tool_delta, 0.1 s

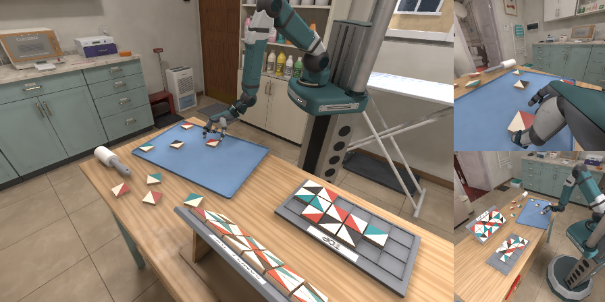R -67 518 837, -25 72 -64, -93 0 37, 40, tips 15 9 124, 15 85 126, 6 44 74. Base. Camera 554, 0 58 82, 100 1 0

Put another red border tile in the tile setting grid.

R493499513500500500492t500508500i500492500m500500499 B500500500
